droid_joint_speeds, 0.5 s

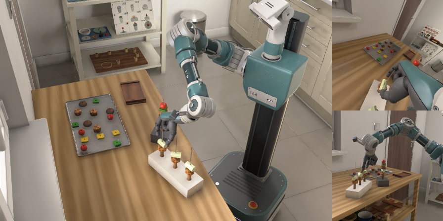R joints 127 17 -129 89 99 -100 163, 577 -141 902, 28 -9 -96, -21 -98 3, 26, tips 15 19 124, 15 75 125, 6 44 67, -10 41 59, -22 41 54. Torso joints 494. Base. Camera 1335 469 1820, -61 -48 -63, -63 78 2

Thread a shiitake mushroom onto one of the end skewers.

[0.21, -0.03, 0.07, -0.20, 0.11, -0.20, -0.28, 0.72, 0.000, 0.000, 0.000, 0.000, 0.002, 0.000, 0.000, 0.001, 0.009, 0.000, -0.001, 0.007, 0.000, 0.000, 0.005, -0.001, 0.000, 0.000, 0.000]
